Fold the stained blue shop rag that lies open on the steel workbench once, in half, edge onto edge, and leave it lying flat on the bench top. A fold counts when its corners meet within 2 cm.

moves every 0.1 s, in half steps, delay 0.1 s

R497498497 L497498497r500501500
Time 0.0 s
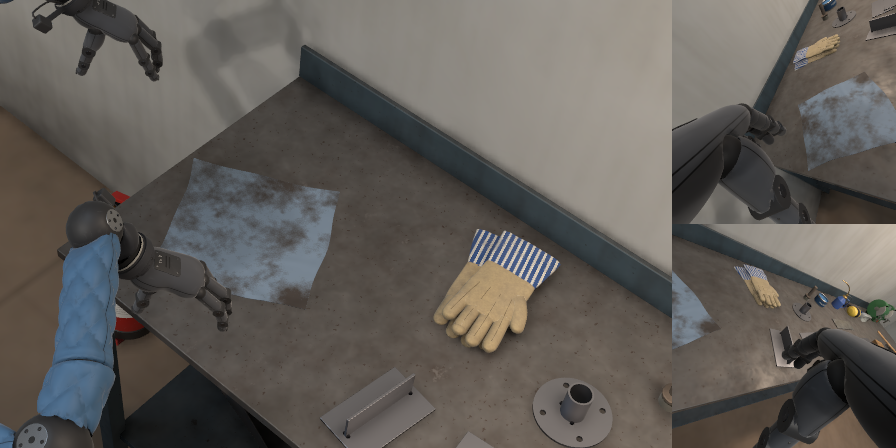C549 R473829486499600500600501508096t517487622i529606624m506607625r482607621e444793406 L437819599500600500400500492096t517513622i529394623m506393625r482393621e358819624

L521500483500502500500t500495502i499506501m500506500r501506500
L558502460500508500500t500489502i499511501m500512500r501512500
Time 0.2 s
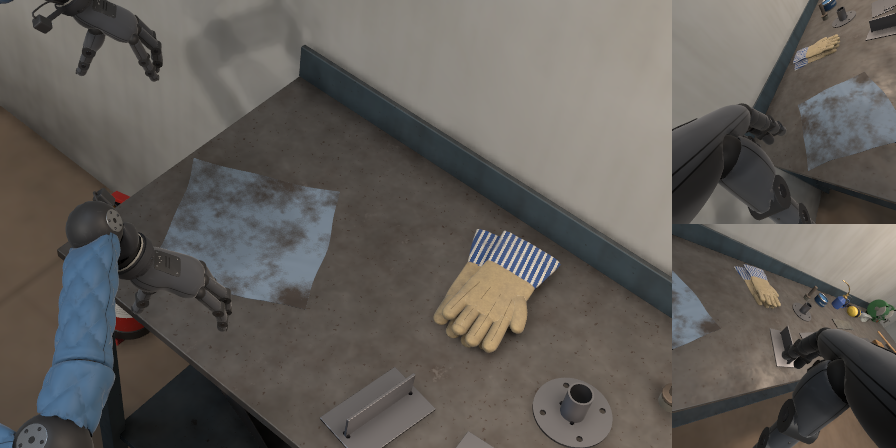C549 R473829486499600500600501508096t517487622i529606624m506607625r482607621e444793406 L438820598500600500400500492096t517513622i529394624m506393625r482394621e358819624

L579506444500510500500i499511501m500512500r501512500
L585514441500510498500t500489500i499512500m500512500r501512500
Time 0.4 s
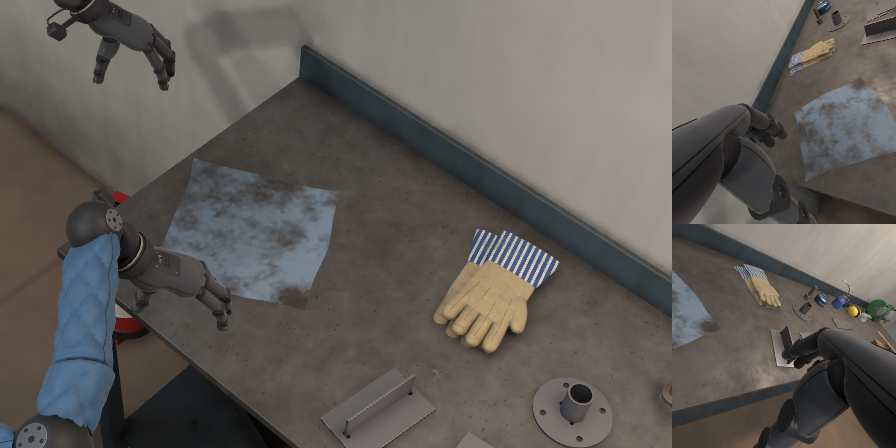C549 R473829486499600500600501508096t517487622i529606624m506607625r482607621e444793406 L446820593499600500400499496086t517505624i528403625m506402625r483402621e357808623

L585526443500510498500t500490500i499512500m500512500r501512500
L582536446500510498500t500490500i499511500m500512500r501512500
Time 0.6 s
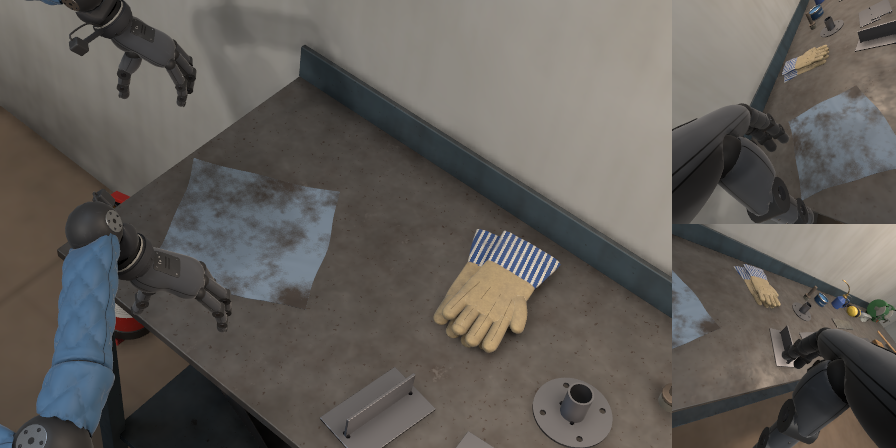C549 R473829486499600500600501508096t517487622i529606624m506607625r482607621e444793406 L455823587499600500400499499073t517499624i528410625m506408625r483409621e360794619

L578544447499512496500t500489500i499510500m500511500r501510500
R498496499 L574552448499512496500t500490500i500505500m500505500r500505500
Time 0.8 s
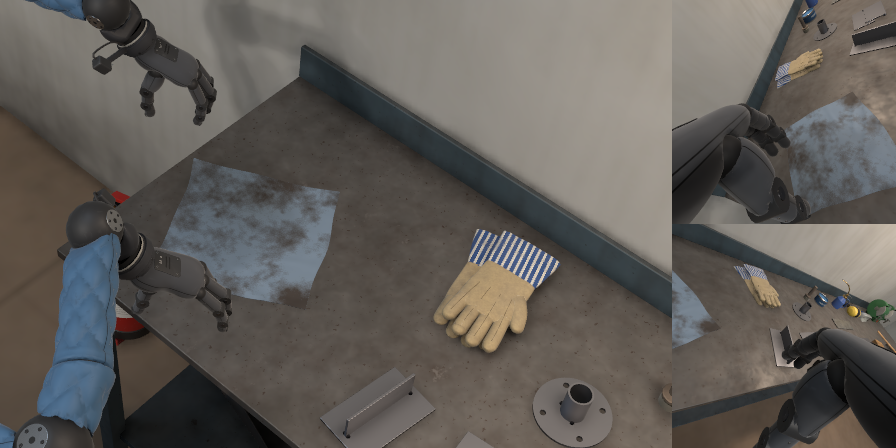C549 R473829486499600500600501508096t517487622i529606624m506607625r482607621e444793406 L464827581499600500400499503060t517493624i527417625m506416625r484417621e367786614

L569562451500510498500t500501500i500501500m500501500r500503500
L564568456500510498500t500491499i499507499m500504499
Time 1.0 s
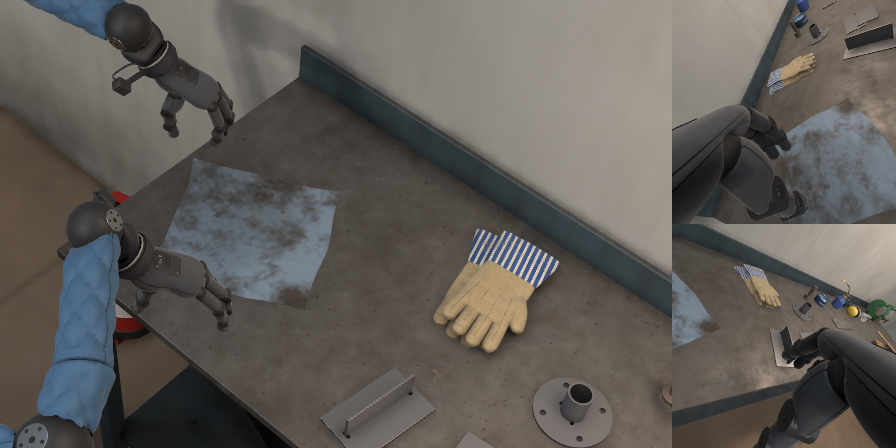C549 R473829486499600500600501508096t517487622i529606624m506607625r482607621e444793406 L473834575499600500400499508050t517487624i527421625m506420625r484420621e375782611

L556576460499510496500t500499500i500501500m500502500
L551580463499510496500t500493500i500504500m500503500
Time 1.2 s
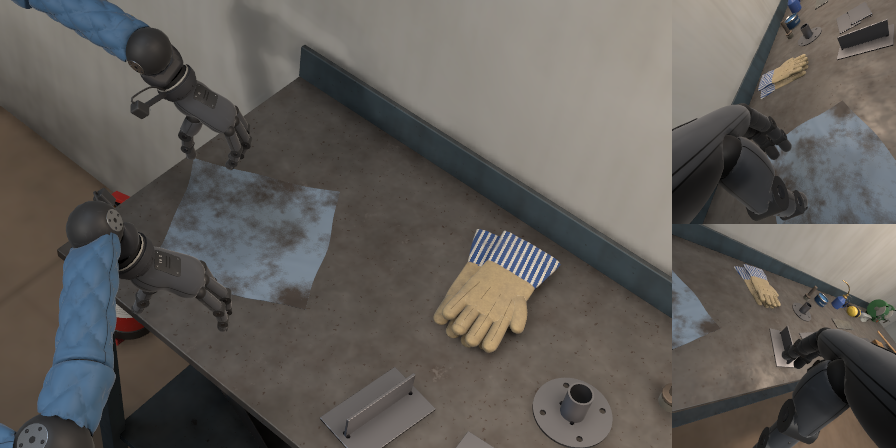C549 R473829486499600500600501508096t517487622i529606624m506607625r482607621e444793406 L480842571499600501401499512046t517485624i526424624m506421624r485421621e384781608

L546586467500512498500t500501500i500497500m500499500
L542590470500512498500
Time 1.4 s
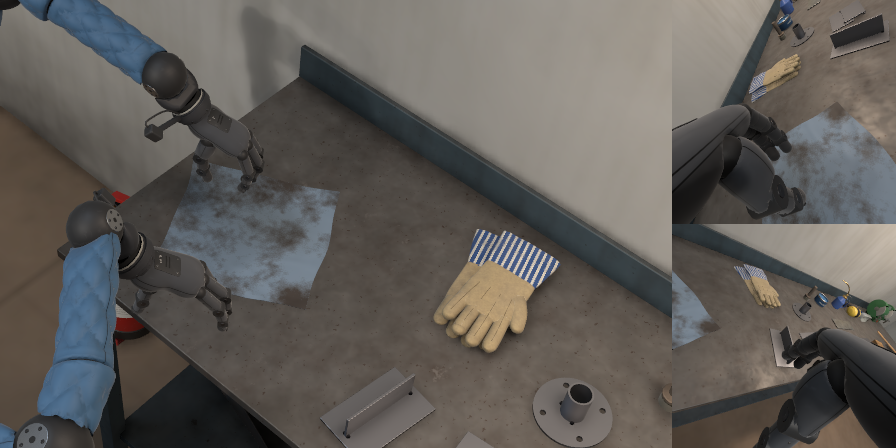C549 R473829486499600500600501508096t517487622i529606624m506607625r482607621e444793406 L485851567499600500401499516043t517483624i526424625m506422624r485421621e392782605

L535588475500510498500i500498500m500499500
L528582479500510498500
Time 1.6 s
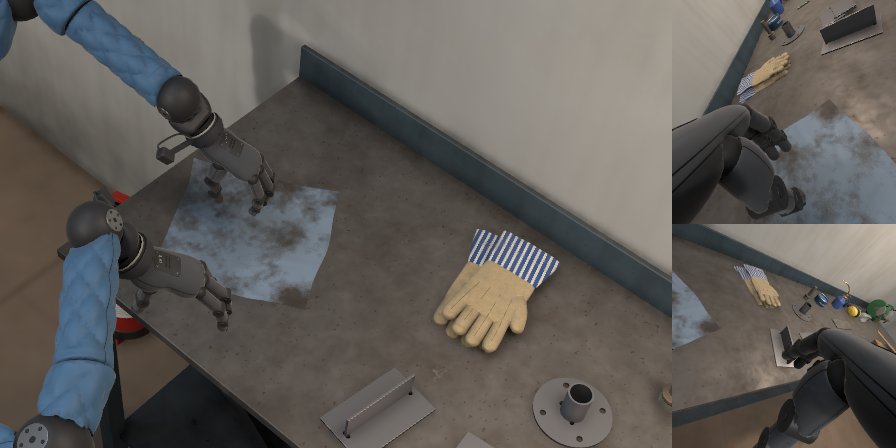C549 R473829486499600500600501508096t517487622i529606624m506607625r482607621e444793406 L490862564499600500402499520046t517484624i526422625m506421624r485421621e399785602

L522574480500508498500
L517564486500506498500
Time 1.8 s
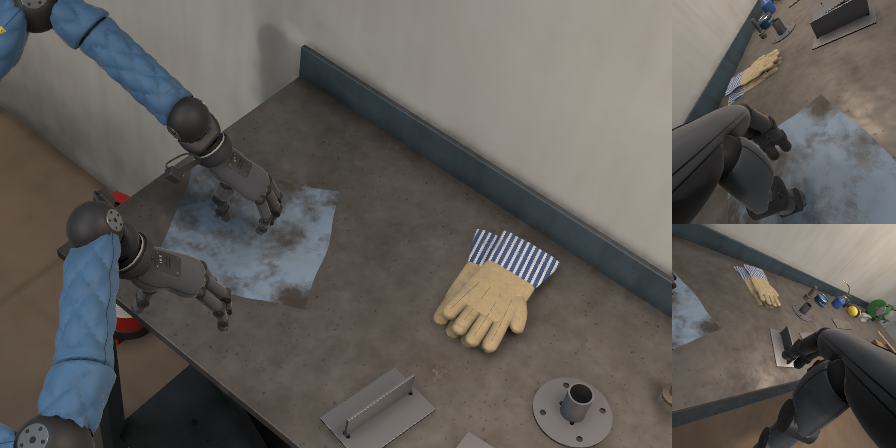C549 R473829486499600500600501508096t517487622i529606624m506607625r482607621e444793406 L493871562499600500403499524046t517485624i526422625m506421624r485421621e405789600

L510542489500504498500
L503516493
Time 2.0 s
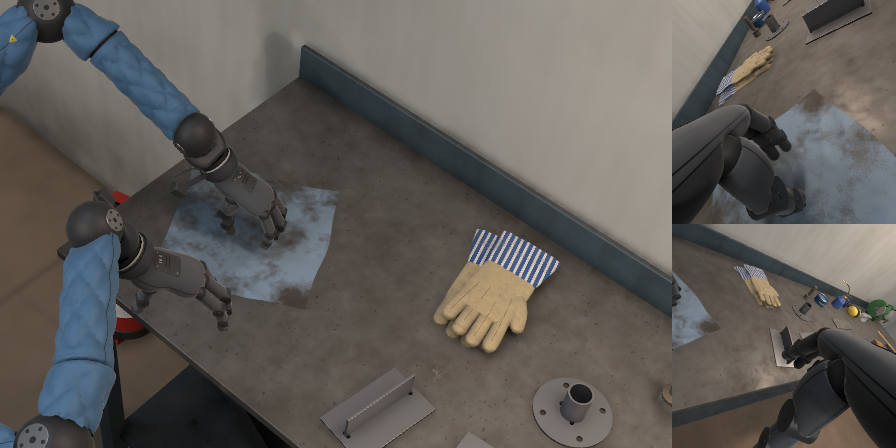C549 R473829486499600500600501508096t517487622i529606624m506607625r482607621e444793406 L495878561499600500403499526046t517485624i526422625m506421624r485421621e409792599

hold
hold
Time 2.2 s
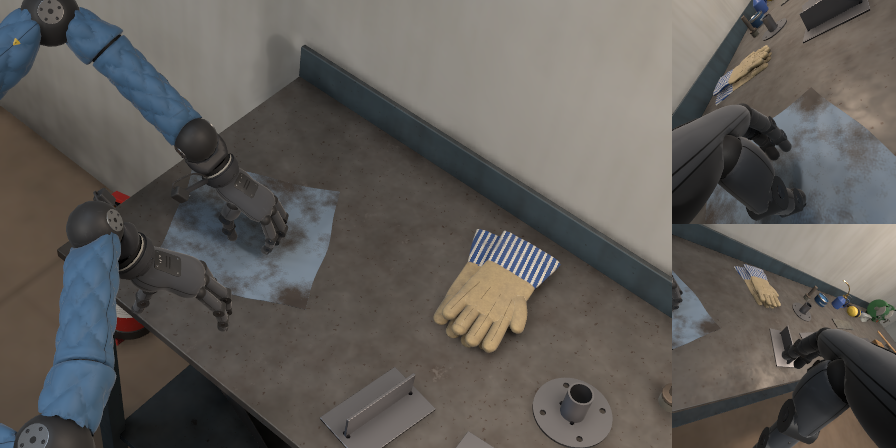C549 R473829486499600500600501508096t517487622i529606624m506607625r482607621e444793406 L495879561500600500403500526046t517485624i526422625m506421624r485421621e411793598

hold
hold
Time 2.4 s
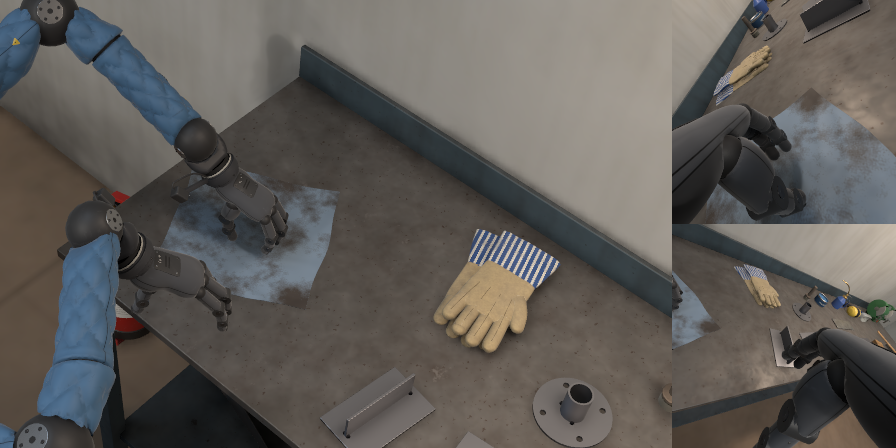C549 R473829486499600500600501508096t517487622i529606624m506607625r482607621e444793406 L495879561500600500403500526046t517485624i526422625m506421624r485421621e411793598

hold
L496494499
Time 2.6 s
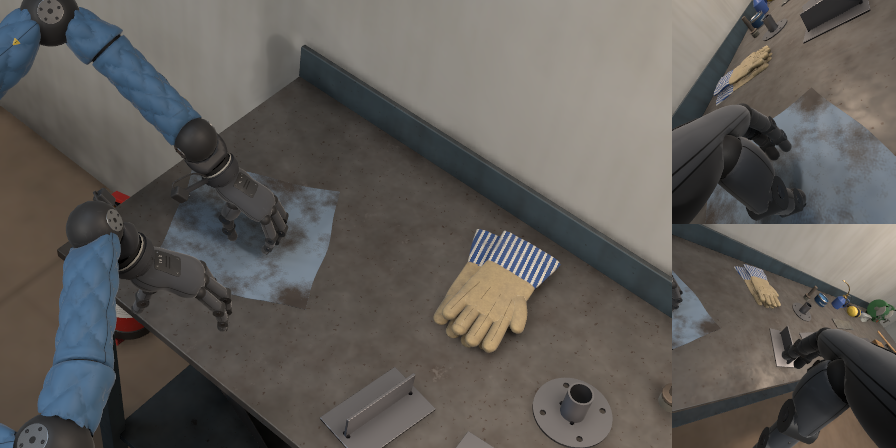C549 R473829486499600500600501508096t517487622i529606624m506607625r482607621e444793406 L495879561500600500403500526046t517485624i526422625m506421624r485421621e411793598

L495494497
hold
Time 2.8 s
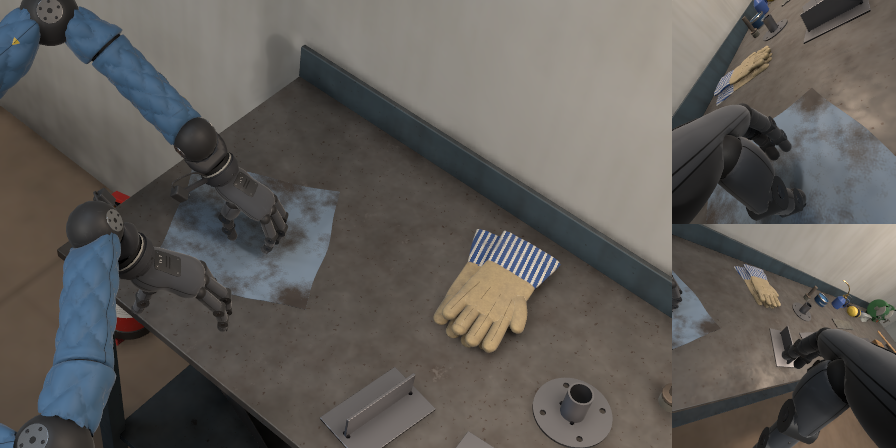C549 R473829486499600500600501508096t517487622i529606624m506607625r482607621e444793406 L495879561500600500403500526046t517485624i526422625m506421624r485421621e411793598

hold
L498498499
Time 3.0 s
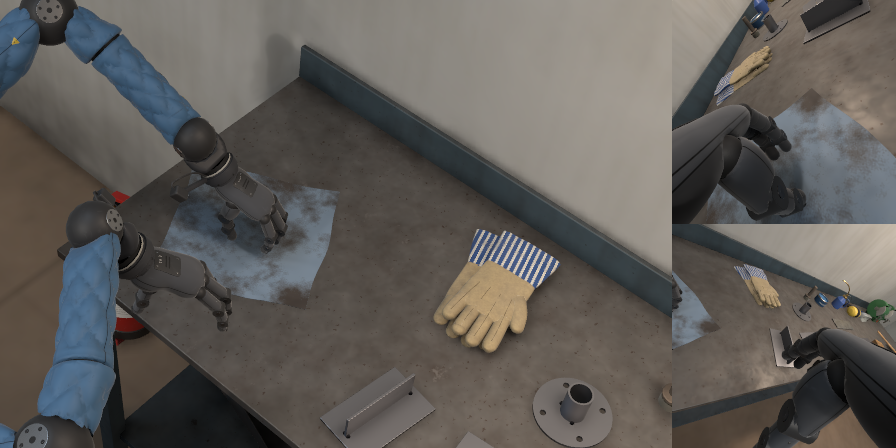C549 R473829486499600500600501508096t517487622i529606624m506607625r482607621e444793406 L495879561500600500403500526046t517485624i526422625m506421624r485421621e411793598

Rt500506502i499494501m500494500r501494500 L498508499
Rt500511502i499489501m500488500r501488500 L498520499
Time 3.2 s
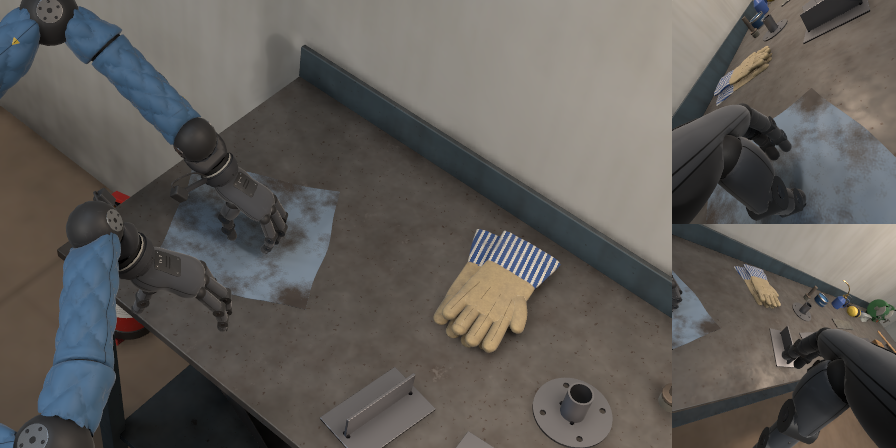C549 R473829486499600500600501508096t517487622i529606624m506607625r482607621e444793406 L495879561500600500403500526046t517485624i526422625m506421624r485421621e411793598

Rt500512501i499489501m500488500r501488500 L498524499
Rt500512500i499488500m500488500r501489500 L497522495
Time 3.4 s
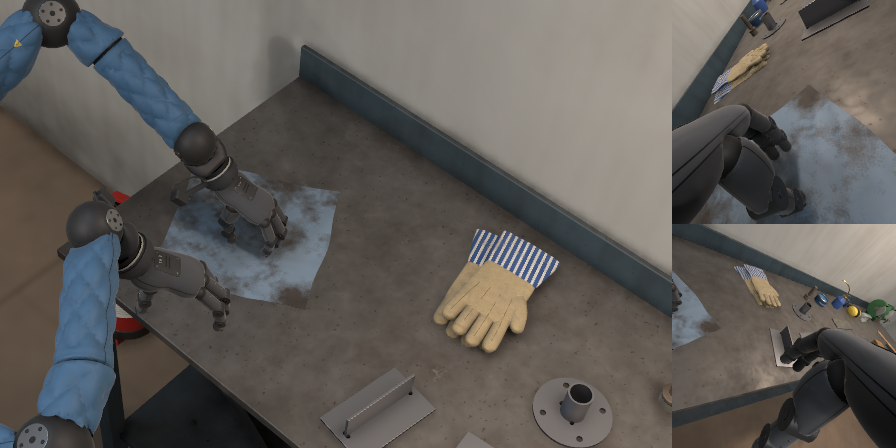C549 R473829486499600500600501508086t517495624i528597625m506598625r483598621e444793406 L495882561500600500403500526046t517485624i526422625m506421624r485421621e411794598

Rt500510500i499488500m500488500r501488500 L501512479500494500500e519518492
R501498504t500511500i499489500m500488500r501488500 L505504460500488500500e522516487
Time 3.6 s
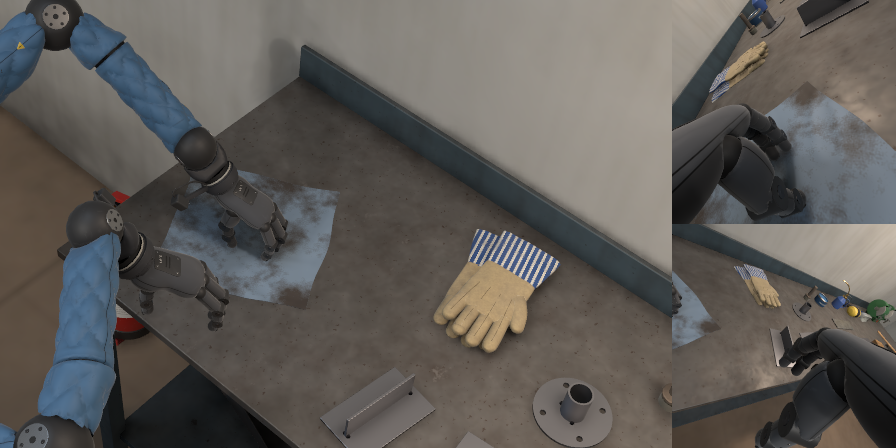C549 R473829486499600500600501508072t517502624i528590625m506592625r483592621e444793406 L495884560500600500403500525047t516485624i526422625m506422624r485421621e413794597

R519504537502502500500i500495500m500493500r501493500 L509504442500482500500e532526480
R537512571502504500500t500510500i500496500m500499500r500496500 L513504433500476500500e540522468
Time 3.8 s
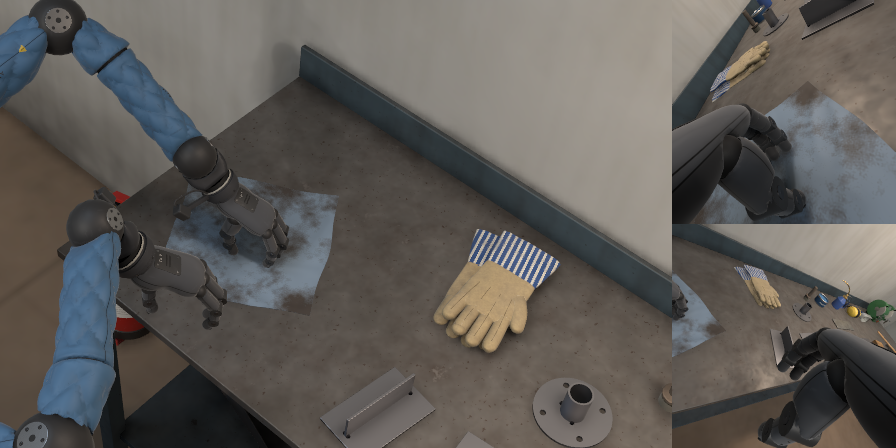C549 R474829488499600500600501508058t517508624i527583625m506584625r484583621e444793407 L496884555500600500402500520047t516485624i526422625m506422624r485421621e414796596

R542524585502506500500t500500499i500498500m500498500 L511504440500478500500e537514465
R540536581t500503500i500496500m500496500r500496500 L506500455500484500500
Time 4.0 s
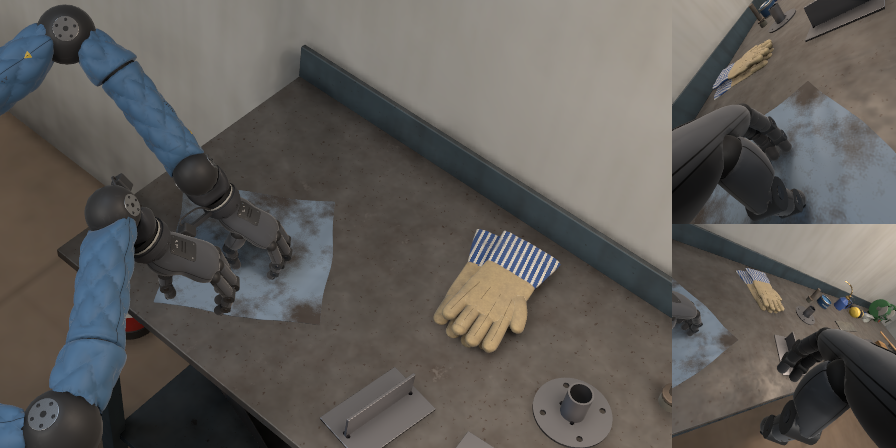C549 R479831497499600501600501506053t517513624i527582625m506583625r484582621e445794415 L498884548500600500401500511047t516485624i526422625m506422624r485421621e418798593

R536552574503504497500t500508499i500494499 L500480498500490500500i500499500m500500501
R533562568503506497500t501524496i499486498m500493499 L495458538498496500500
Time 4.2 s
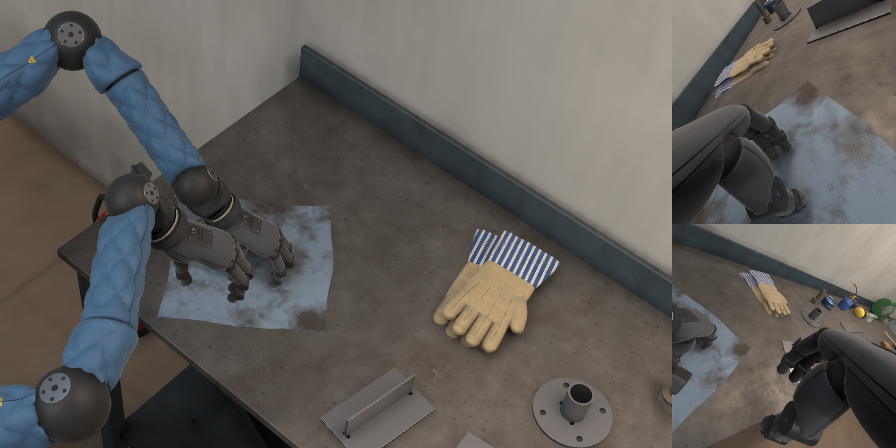C549 R483836506499600501600501504050t517513624i527580625m506581625r484580621e446796424 L499883544500600500400500506047t517485624i526422625m506422624r485421621e420798590

R526572560504506499500t500501500i500498500m500499500 L493454565496500499500
R523578552504504499500t500493501i500504501 L494468578
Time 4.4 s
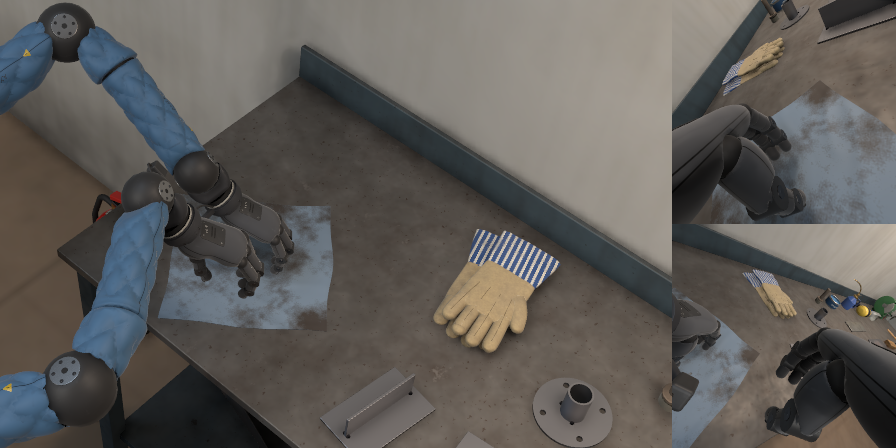C549 R487844513499600502600501502031t517527622i526572624m506577624r485579621e446800433 L499878551500600499400500505047t517485624i526421625m506421625r485421621e418796593

R522586542503504497500 L495480583498500500500m500500499
R519590537503504497500 L495488581498500500500
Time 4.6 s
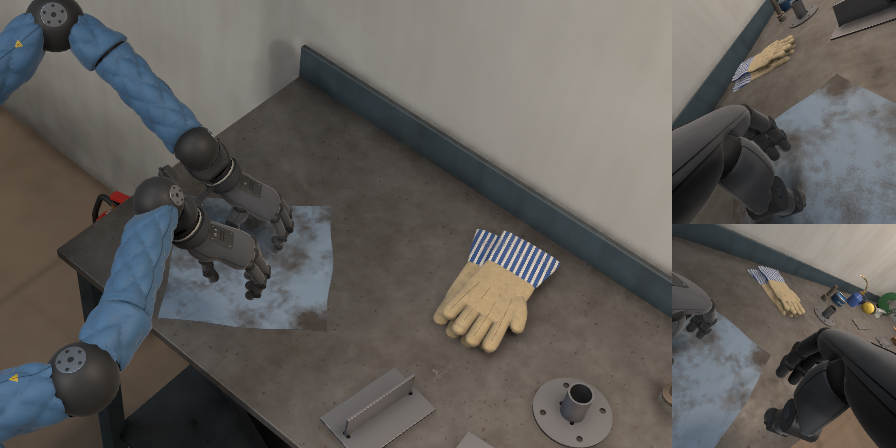C549 R490853519499600503600501500042t517518623i526576625m506578625r485579621e446805439 L498876560500600498400500505047t517485624i526421625m506422625r485421621e413796598

R513586530504504499500e498574535 L496494577498500500500
R509580522504506499500e495572532 L496500569498500500500
